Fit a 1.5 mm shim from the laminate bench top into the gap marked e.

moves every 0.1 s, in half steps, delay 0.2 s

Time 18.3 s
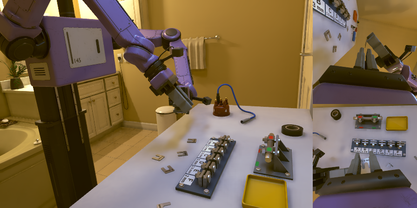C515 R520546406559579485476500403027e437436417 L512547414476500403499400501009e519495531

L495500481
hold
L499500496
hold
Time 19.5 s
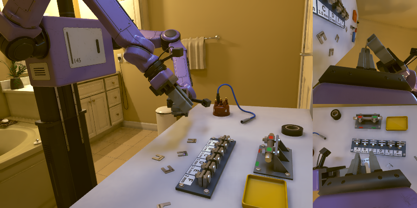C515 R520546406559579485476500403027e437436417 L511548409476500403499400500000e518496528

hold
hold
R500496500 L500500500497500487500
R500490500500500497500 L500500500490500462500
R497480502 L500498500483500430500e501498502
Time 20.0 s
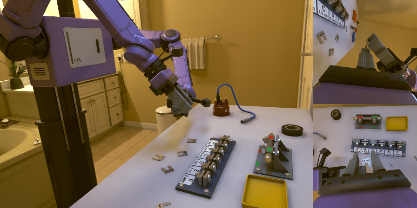C515 R520546406559579485476500403037e437435417 L510548409476500403499400500000e518496528

R492472503501500494500 L498500501475500400500
R485468504499500496500 L498498501469500382500
R479468506499500493500 L500500503467500374500
R473476508498500494500 L500500500466500372500e499504506
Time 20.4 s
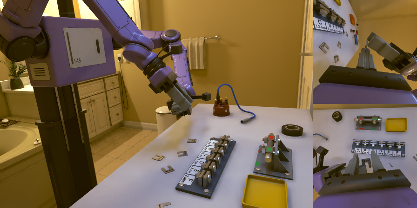C515 R519542406561578485476501403037e433433416 L510548409476500403451414512000e518496529

R471486508498500494500 L500500500468500375500
R469494506499500496500 L499500498471500388500
R477500506499500496500 L500500500476500407500
R484500505 L500500500482500435500
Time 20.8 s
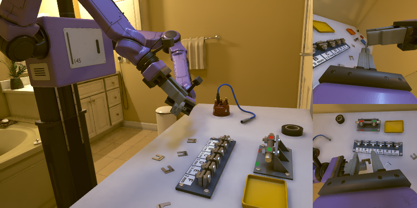C515 R515539407564575484476500403037e429430412 L510548409476500403410464522000e518497529

L501498502490500465500
hold
L500500500
hold
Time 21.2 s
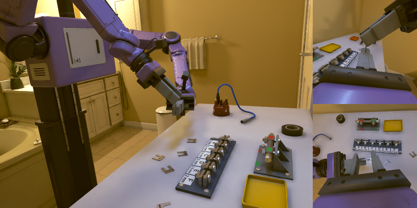C515 R513539408565574484476500403037e427430410 L510548409476500403403501524000e518498530

R500500500500500500463
hold
hold
hold
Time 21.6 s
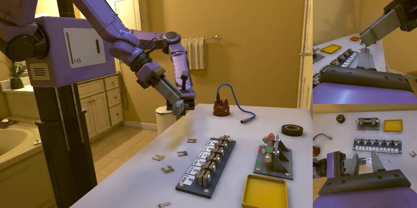C515 R513539408565574484476500403027e427430410 L511548409476500403403501524001e518498530

hold
hold
L500500500502500499520
hold
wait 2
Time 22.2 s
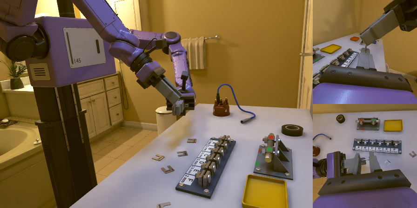C515 R513539408565574484476501403027e427430410 L511548409476500403403501524000e518498530

hold
hold
hold
hold
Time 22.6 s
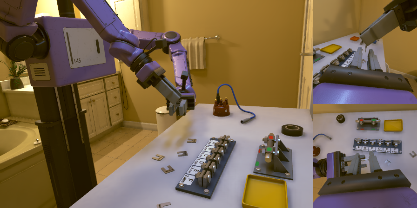C515 R513539408565574484476500403027e427430410 L511548409476501403403501524021e518498530

R499498498 L501498512
R501492494 L509498534
R506490482500504500500 L515496564500500500508
R516490462500510500500 L522492592
R526500436500516500500 L525486610509496498514
R538512412500520500500 L527484611520492497500e503432604
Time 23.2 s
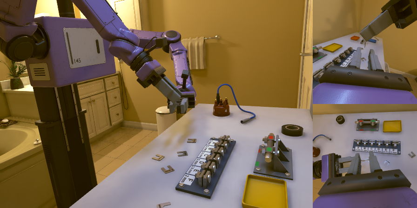C515 R513538405565574483474501403027e427430411 L512547418477501403403501523029e519496538

R542526395500520500500e543536497 L522482600532486495515e495416598
R544538391500520500500e549548492 L516480582539484495500e488416585
R541552394500520500500e553560486 L511484560539484495518
R541562399500520500500e555570480 L507486541536486494500
